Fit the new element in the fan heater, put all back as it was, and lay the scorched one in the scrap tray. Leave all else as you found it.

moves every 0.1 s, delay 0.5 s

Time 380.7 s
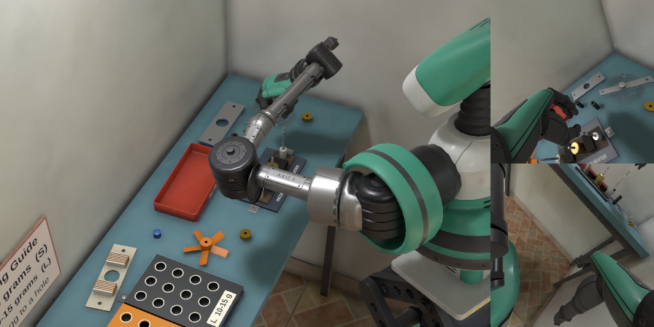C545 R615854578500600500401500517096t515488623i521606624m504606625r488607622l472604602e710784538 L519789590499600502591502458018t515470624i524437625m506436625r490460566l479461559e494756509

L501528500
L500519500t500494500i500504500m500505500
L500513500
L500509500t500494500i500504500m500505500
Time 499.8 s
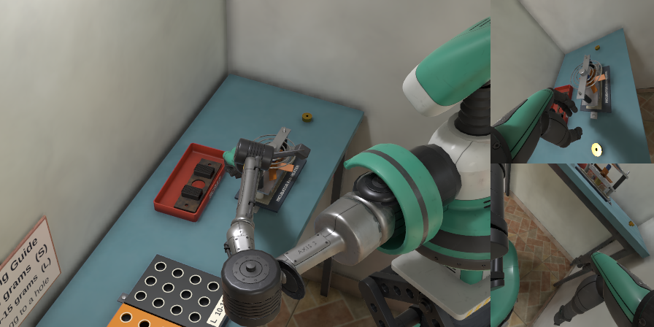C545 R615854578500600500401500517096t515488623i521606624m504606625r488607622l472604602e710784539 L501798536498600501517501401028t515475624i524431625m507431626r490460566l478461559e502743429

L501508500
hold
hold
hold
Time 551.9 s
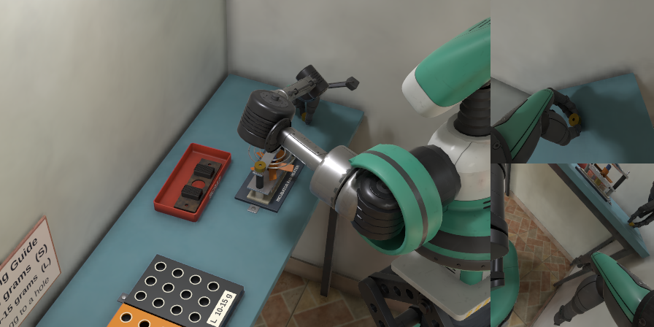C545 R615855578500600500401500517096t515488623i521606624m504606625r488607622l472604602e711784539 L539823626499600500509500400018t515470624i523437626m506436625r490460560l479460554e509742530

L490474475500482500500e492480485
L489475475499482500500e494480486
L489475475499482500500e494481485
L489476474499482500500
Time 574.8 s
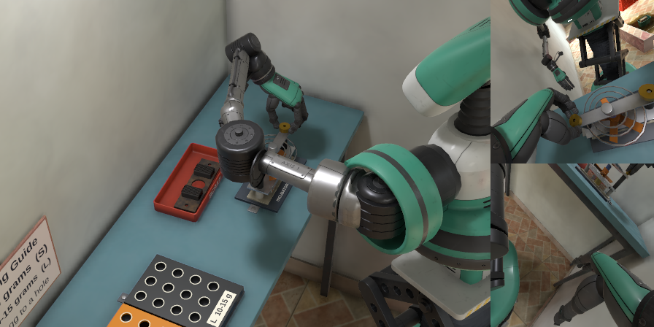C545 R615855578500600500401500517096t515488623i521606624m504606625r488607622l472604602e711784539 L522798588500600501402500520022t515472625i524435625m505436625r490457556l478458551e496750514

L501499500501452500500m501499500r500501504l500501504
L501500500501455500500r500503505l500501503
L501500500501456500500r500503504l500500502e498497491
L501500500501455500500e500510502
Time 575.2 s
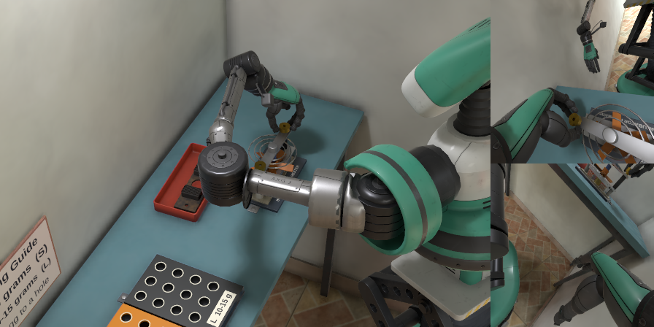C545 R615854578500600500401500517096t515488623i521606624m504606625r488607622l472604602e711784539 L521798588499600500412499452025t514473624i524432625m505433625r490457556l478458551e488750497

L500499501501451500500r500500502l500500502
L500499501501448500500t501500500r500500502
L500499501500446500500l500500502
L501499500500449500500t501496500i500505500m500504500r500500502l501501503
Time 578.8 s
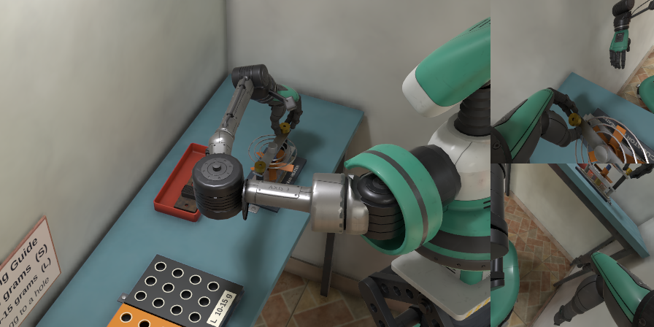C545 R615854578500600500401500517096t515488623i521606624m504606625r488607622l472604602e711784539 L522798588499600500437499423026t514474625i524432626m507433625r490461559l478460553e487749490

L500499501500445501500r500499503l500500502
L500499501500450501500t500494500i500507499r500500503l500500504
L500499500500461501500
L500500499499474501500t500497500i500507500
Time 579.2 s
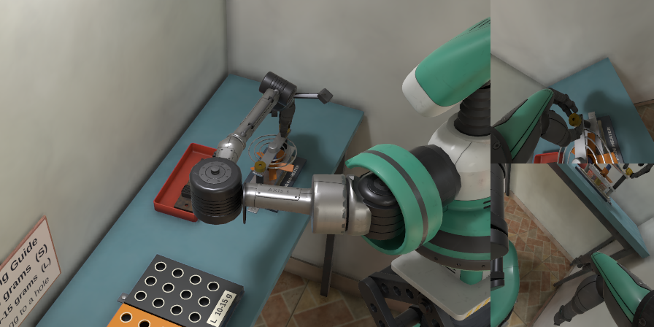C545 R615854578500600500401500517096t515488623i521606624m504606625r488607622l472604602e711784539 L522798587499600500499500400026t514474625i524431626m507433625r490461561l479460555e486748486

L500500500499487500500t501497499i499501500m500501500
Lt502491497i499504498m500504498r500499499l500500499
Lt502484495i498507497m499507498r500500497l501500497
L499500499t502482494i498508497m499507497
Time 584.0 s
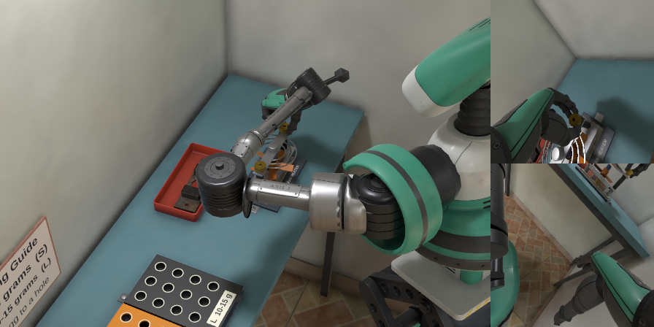C545 R615854578500600500401500517096t515488623i521606624m504606625r488607622l472604602e711784539 L522798588499600500549500413019t515470624i524436625m506437625r490460564l479461558e488754494

L501500500500549500500
L501500500501551500500r500499498l500499498e508506532
L501500500500554500500
L501500500500555500500
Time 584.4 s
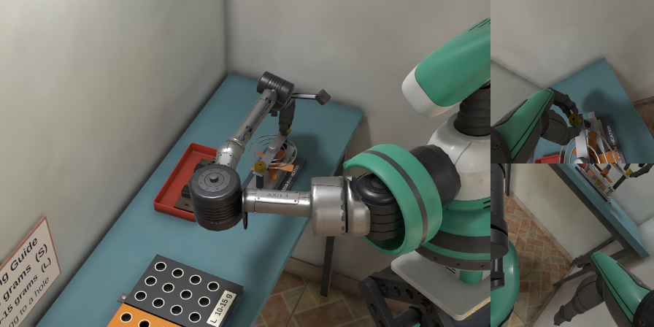C545 R615854578500600500401500517096t515488623i521606624m504606625r488607622l472604602e711784539 L522798588499600500476499403018t515469624i524436625m506436625r490460561l479460555e486751486

L501500499500553500500t501488497i499507498m500506498
L501499499500544500500t500496499i500502499m500502499e519494539
L501499499499530500500t500500499i500499500m500499500r500500501l500500501
L501499499500506501500t500500499i500498500m500498500
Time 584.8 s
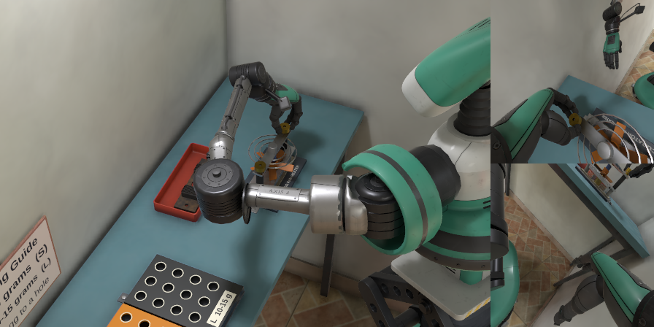C545 R615854578500600500401500517096t515488623i521606624m504606625r488607622l472604602e711784539 L521798588499600500418499443018t515469624i524436625m506437625r491460559l479460553e488754495

L500500499500482501500t500501500i500497500m500497500
L499500499500463501500i500497500
L499500499500451501500e479501456
L500500499500445500500
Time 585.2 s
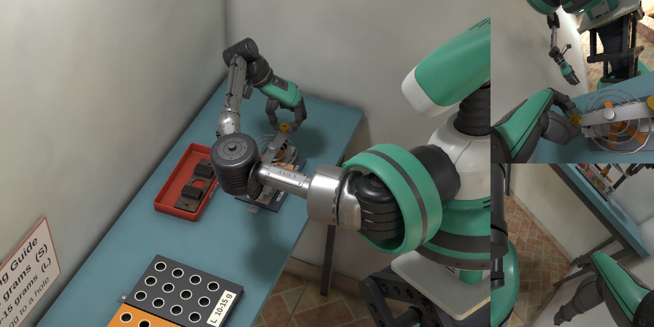C545 R615855578500600500401500517096t515488623i521606624m504606625r488607622l472604602e711784539 L522798588500600501401500515018t515470624i524436625m506437625r491459558l479459552e496754513

L500499499501445500500
L500500499501448500500e489490462
L500499500501450500500
L501499500501452500500r500500501l500501501
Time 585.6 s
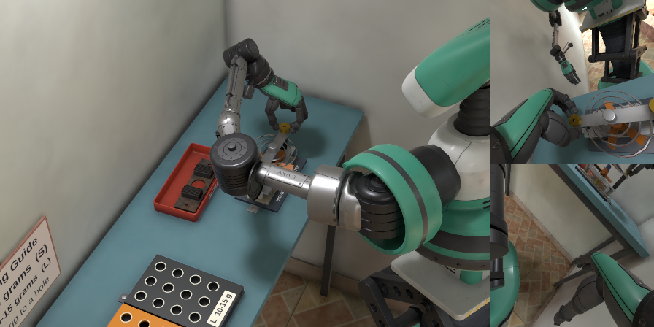C545 R615854578500600500401500517096t515488623i521606624m504606625r488607622l472604602e711784539 L522798588499600500400499497024t515473624i524433625m506434625r491459558l478459553e494755509

L501500500501454500500e499501491
L501500500501453500500r500500502e502514501
L500500500501449500500l501500501
L500499501500446500500
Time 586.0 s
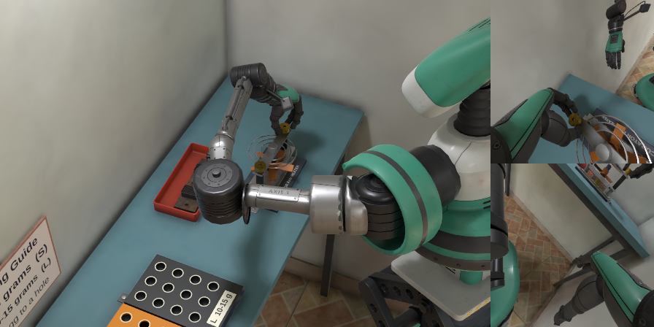C545 R615854578500600500401500517096t515488623i521606624m504606625r488607622l472604602e711784539 L522798588499600500433499426024t515472624i524432625m506434625r491459558l478459553e487753490

L500499501500445500500t500501500r500501501l500500501
L501499500500449501500t500496500i500505500m500504500r499500506l500501505
L500500500500459501500t500495500
L500500500499473501500i500505500m500504500
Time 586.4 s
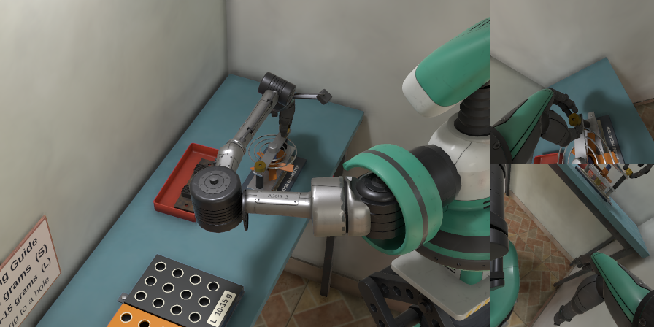C545 R615854578500600500401500517096t515488623i521606624m504606625r488607622l472604602e711784539 L522798588499600500497500400024t515472624i524432625m506433625r491459560l478460554e486753486

L500500500499487501500t501500500i500503500m500499500r500500501
Lt502493498i499503499m500503499
Lt503486496i499506498m500506498r500500497l500500498
Lt503485496l501500497
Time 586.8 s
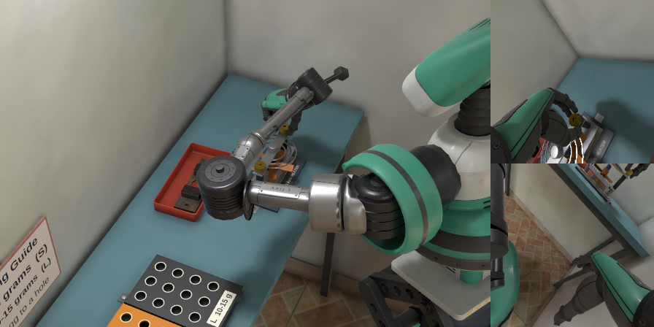C545 R615855578500600500401500517096t515488623i521606624m504606625r488607622l472604602e711784539 L522798588500600501569501427024t515472624i524433625m506434625r491460562l478460556e490757499

Lt502487496m500505498r500500497
Lr500500497l501499497
L500499500500509500500r500500497
L499499500500521500500l500500498e491494482
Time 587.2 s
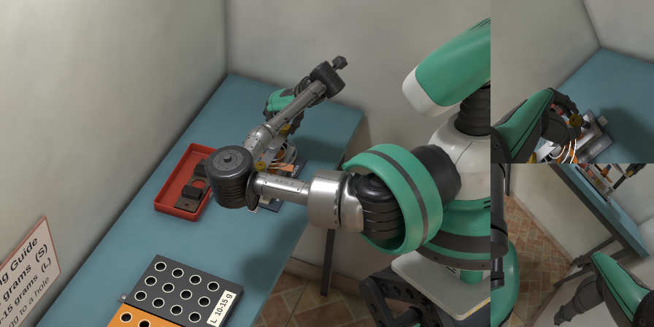C545 R615854578500600500401500517096t515488623i521606624m504606625r488607622l472604602e711784539 L522798588499600501585501447021t514472625i524436626m506435625r490460566l479461559e493758505

L499499500500535499500m500505498r500500497l500500498
L500500500499547499500t502486496i498506498l500500498
L500500500500553500500t502484496i498507498m500505498r500499497l500499498
L500500500500553500500t501483495i498509497m500506497l500499498e493494469
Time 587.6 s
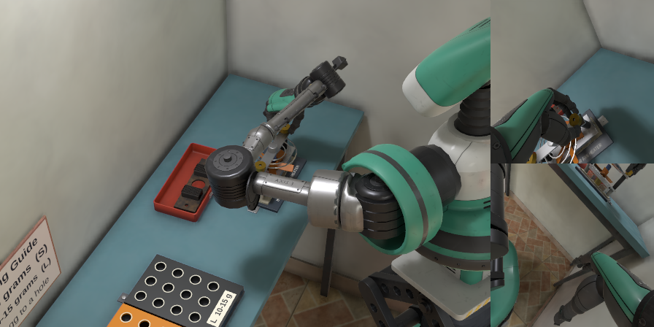C545 R615854578500600500401500517096t515488623i521606624m504606625r488607622l472604602e711784539 L522798588499600501585501447019t514471624i524437625m506437625r490460563l479461556e493758506

L500500500500551499500r500499498
L501500500500549499500r500499498
L501500500501549499500m500506498l500499499
L501499500500549499500
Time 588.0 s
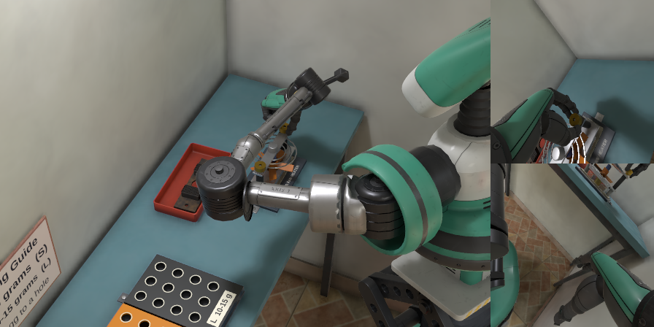C545 R615854578500600500401500517096t515488623i521606624m504606625r488607622l472604602e711784539 L522798588499600500558500418019t515471624i524436625m506437625r490460560l479460554e488756494

L501499499500550500500r499498499
L501500499500553500500
L501499500500555500500e513502542
L501499499500555500500
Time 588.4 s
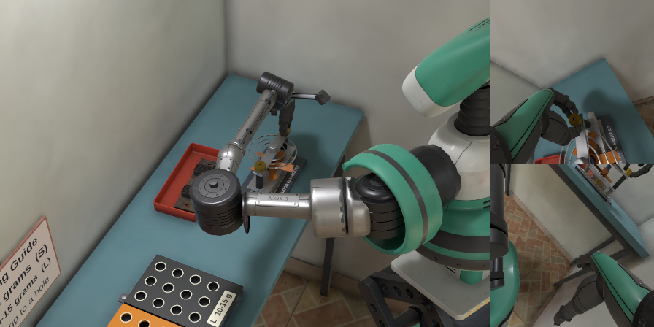C545 R615854578500600500401500517096t515488623i521606624m504606625r488607622l472604602e711784539 L522798588499600500475499403018t515470624i523436625m506437624r490459557l478459552e486755486

L501499499500552500500t501489497i499506498m500504498
L501499499500542500500t500497500i500501500m500501500
L501499499500525500500t500501500i500499500m500499500
L500499499500501501500t500501500i500498500m500498500e500496501
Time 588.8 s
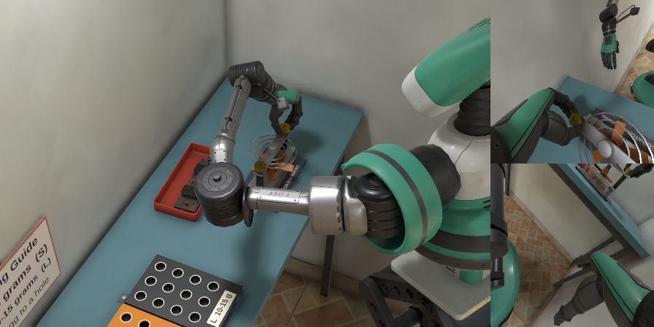C545 R615855578500600500401500517096t515488623i521606624m504606625r488607622l472604602e711784539 L521798588499600500416499446018t515470624i523436625m506437625r490457556l478458551e489758496

L500500499500478501500t500501499i500497500m500497500e488498481
L500500499500460501500
L499500499500449500500i500499500
L499500499500445500500
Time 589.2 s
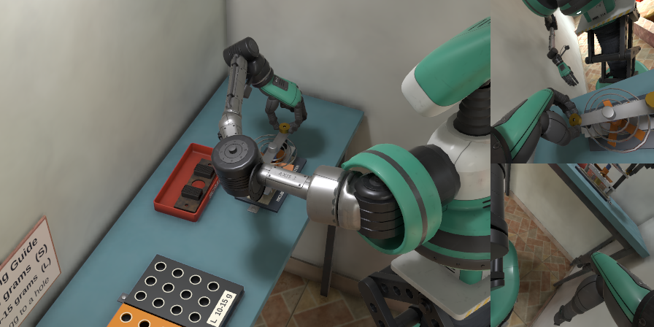C545 R615855578500600500401500517096t515488623i521606624m504606625r488607622l472604602e711784539 L521798588500600501402500517019t515471624i523436625m506437625r489457556l478458551e497757514

L500499499501445500500r500501501l500500501e485495456
L500499500501447500500
L500499500501449500500
L501500500501451500500
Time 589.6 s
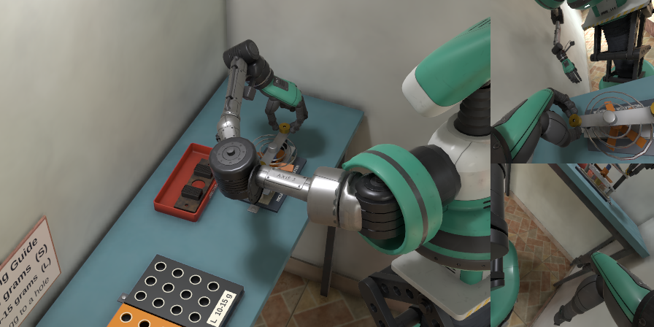C545 R615855578500600500401500517096t515488623i521606624m504606625r488607622l472604602e711784539 L522798588499600501400499493024t514474624i523433625m506434625r489457556l478458551e493757508

L501500500501452500500e501510493
L500499500501450500500
L500499500501447500500r500500501l501501501
L500500501501445500500r500500502
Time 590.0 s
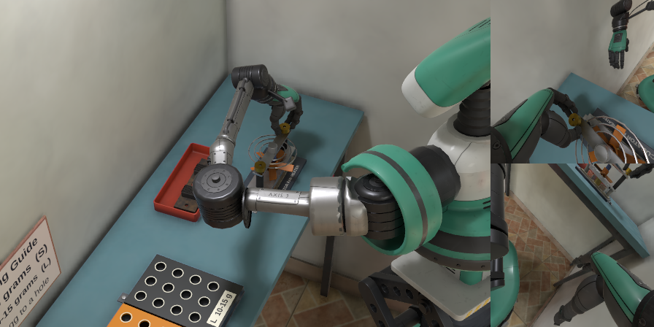C545 R615855578500600500401500517096t515488623i521606624m504606625r488607622l472604602e711784539 L522798588499600500436499423024t514473624i523433625m506433625r490458556l478458551e487756490

L501500501500445500500i500499500m500499500r500502507l501502506
L501499500500453501500t501497500m500499500r500502509l501502507e513503540
L500499500499464501500
L500500500499486501500r500500503
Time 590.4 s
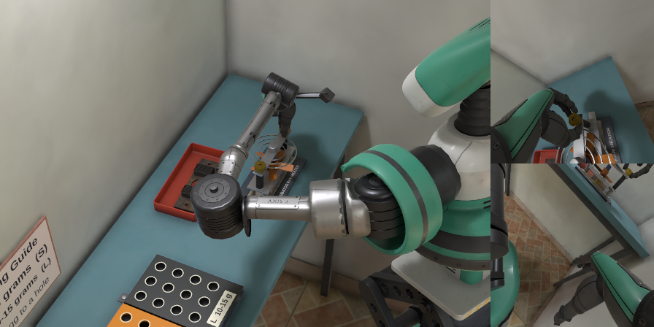C545 R615854578500600500401500517096t515488623i521606624m504606625r488607622l472604602e711784539 L522798587499600500504500400024t514473624i523433625m506433625r490458557l478458552e487757486

L500500500499510501500t500499500i500501500m500501500
L499500499499530500500t501494498i500504499m500504499r500500498l500500499
L499500499499544500500t501487497i499507499m500507498r500500497l501500497e487493464
L499500499500550500500t501485496i499507498m500507498
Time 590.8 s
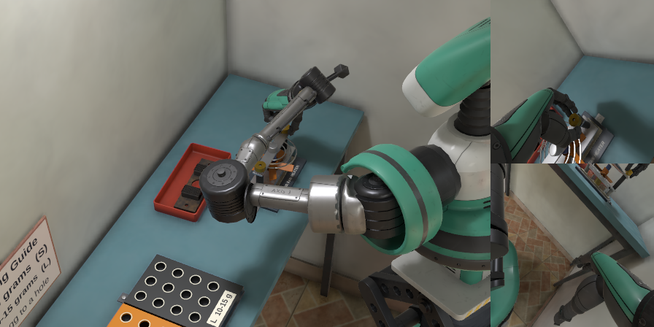C545 R615855578500600500401500517096t515488623i521606624m504606625r488607622l472604602e711784539 L522798588500600501573501431025t515473624i523432625m506433625r490460563l478460557e491760500

L499500499500552499500t500486496i499506499m500506498r500500497
L499500500500551499500t499486496i499507498m500507498r500500497l501500498
L499500500500550499500l500500498
L499500500500550499500r500500497l500500498
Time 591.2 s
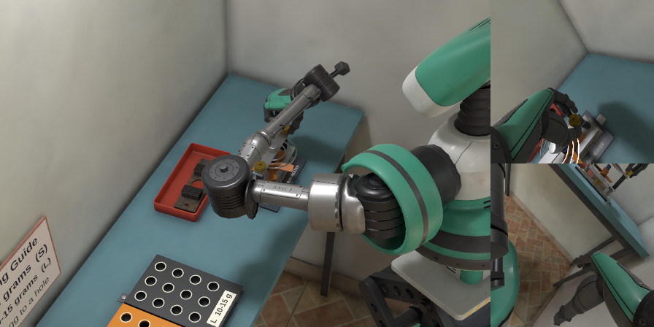C545 R615855578500600500401500517096t515488623i521606624m504606625r488607622l472604602e711784539 L522798588499600501573501432024t515472624i523432625m506433625r490460566l479461559e491760499

L499500501501550499500l500500498
L500500501501550499500r500499497l500499498e504503522
L500500500500551500500
L500500500500553500500
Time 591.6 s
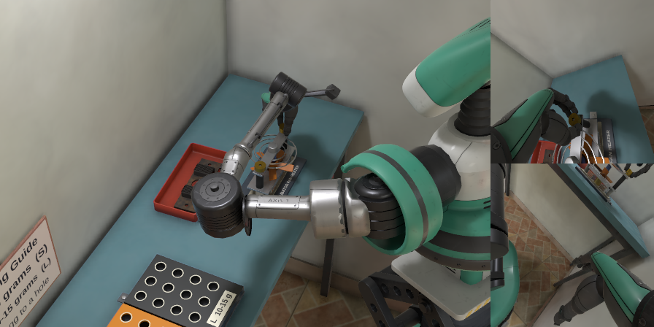C545 R615854578500600500401500517096t515488623i521606624m504606625r488607622l472604602e711784539 L522798588499600500499500400018t517469624i523436625m506435625r490460562l479461556e487758486

L501500501500553499500t497486495r500499498l500499498
L501500500499552499500
L501500500499552500500e523491546
L500499500500498500500
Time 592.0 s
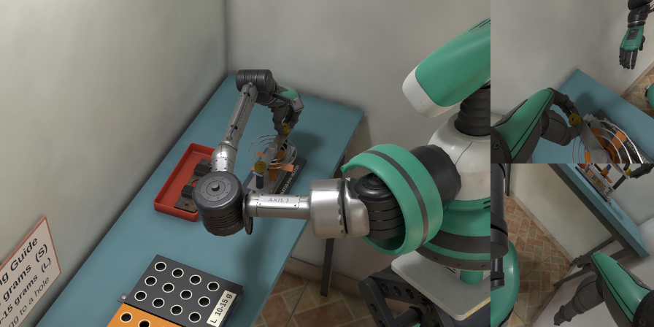C545 R615854578500600500401500517096t515488623i521606624m504606625r488607622l472604602e711784539 L522798588499600501432500426018t518469624i523436625m506436625r490460559l479460553e488759490

L500499499t495486496i500507498r500498499l500499500
hold
hold
Lt501486496
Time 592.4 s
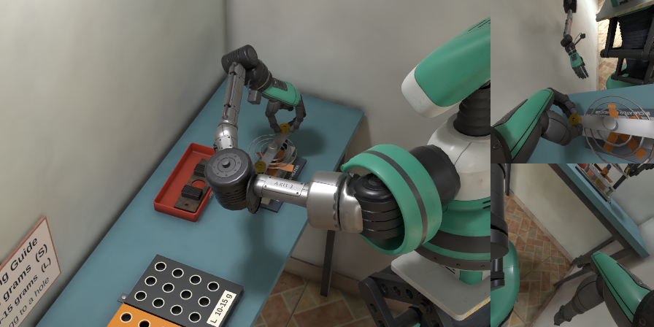C545 R615854578500600500401500517096t515488623i521606624m504606625r488607622l472604602e711784539 L521798588500600501400500495018t519470624i523435625m506437625r490459557l478459551e494760508

Lt501487497i499506499m500506498
L501499499500499500500t500494498i499503499m500502499
L501500500500497500500t499500500i500499500m500499500
L501500500500492500500t500501500
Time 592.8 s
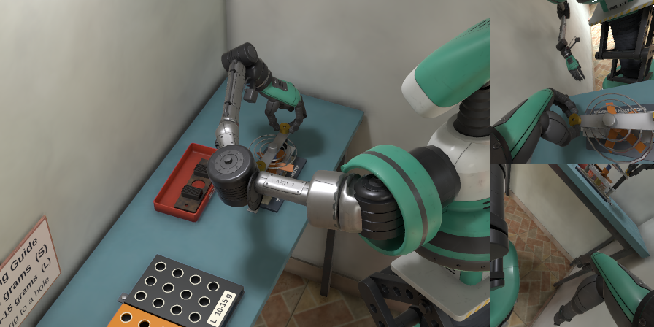C545 R615854578500600500401500517096t515488623i521606624m504606625r488607622l472604602e711784539 L521798588500600501400500494018t514469624i524436625m506436625r490457556l478458551e494759508

L501499500500486500500t500501500i500498500m500498500
L501500500500476501500
L501500499500465501500t501500500i499500500m500500501r500502505l501502504
L501499499500465500500i500503500m500504500r500503510l501503509
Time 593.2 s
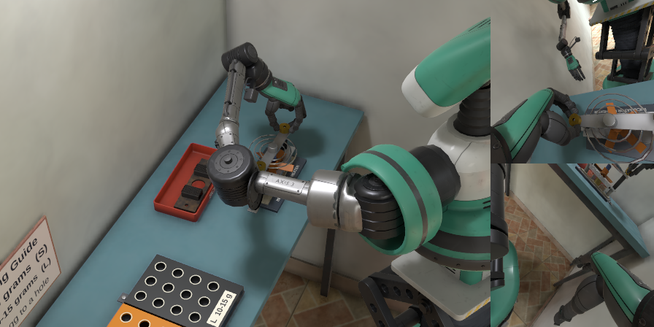C545 R615854578500600500401500517096t515488623i521606624m504606625r488607622l472604602e711784539 L521798588500600501400500493019t515470624i524436625m506436625r490457556l478458551e494759508

L501499499501472499500m500504500
L501500500501484499500i500503500m500502500
L500500500500494500500i500504501m500500499
hold
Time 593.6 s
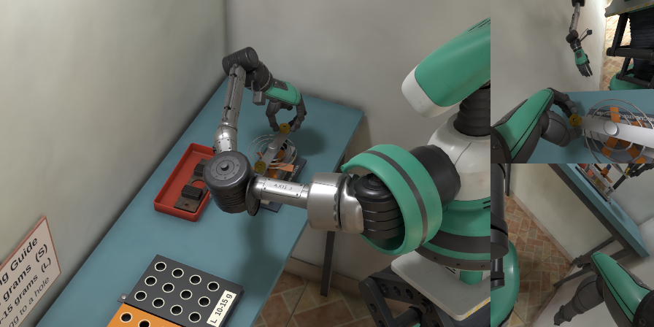C545 R615855578500600500401500517096t515488623i521606624m504606625r488607622l472604602e711784539 L522798588499600500404499471023t514473624i524434625m506434625r490457556l478458551e492760503

Li500502500m500501500
Lt501493498m500504499l500500499
L500500500500506500500t501490498i499502498m500506499r500500497l501500497
L500500500500515500500i499503498
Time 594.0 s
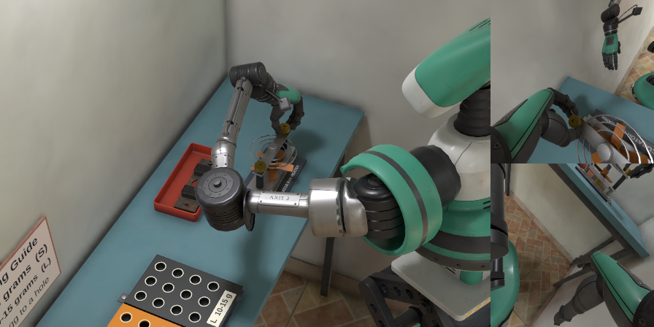C545 R615854578500600500401500517096t515488623i521606624m504606625r488607622l472604602e711784539 L522798588499600501423500436022t515473624i524437625m506436626r490460565l479461560e489760493

L500500500500527500500t501490498i499504498m500506498r500500497e506499521
L500500500500537500500t500489498i499505499r500500497l501500497
L500500501500542500500t498489497m500506498
L500499501500543500500t496488496i499506498m500506497r500500497
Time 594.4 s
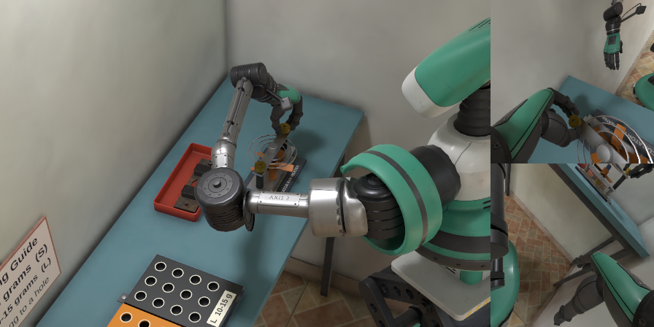C545 R615854578500600500401500517096t515488623i521606624m504606625r488607622l472604602e711784539 L522798588499600500424499435021t515473624i524438626m506435625r490460566l479461560e489760493

L500500501499537500500t493487495i499508497m500506497r500500497l500500498
L500500500500498500500t491486495m500507497l500500498
Lt489486496r500499497
Li499506498m500506498l500499498
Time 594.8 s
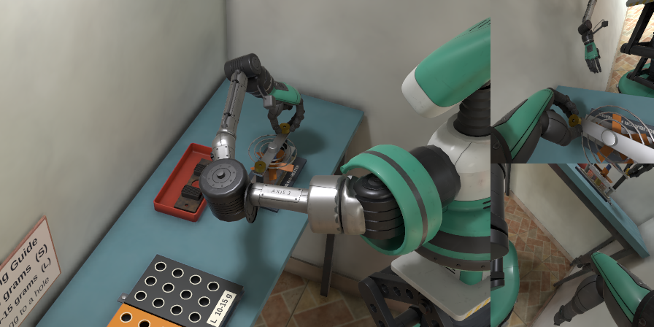C545 R615854578500600500401500517096t515488623i521606624m504606625r488607622l472604602e711784539 L522798588499600501406499467018t518471624i524438625m506437625r490460562l479461556e491760501

Lm500508497
hold
Lt492488496i499505499m500507498r499499499
L500499502500498500500t496494499i499502500m500503499r500499500
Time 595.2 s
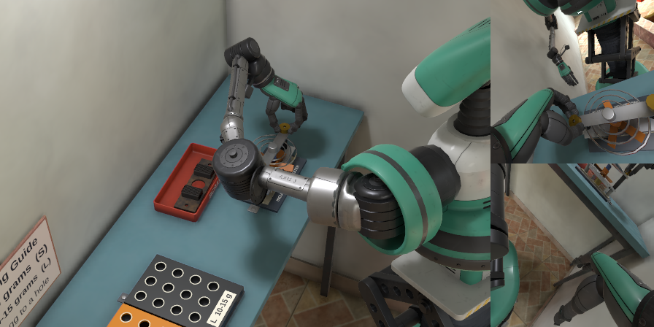C545 R615855578500600500401500517096t515488623i521606624m504606625r488607622l472604602e711784539 L522798588499600501400499503016t521470624i524439625m506438624r491460559l479461553e495760510

L500499504500494500500t500501500i500499500m500499500r500500501
L501499504500494500500r500501500
L500499503500497500500t499502500i500499500m500498500r500501500
Lt498501500i500499500m500497500
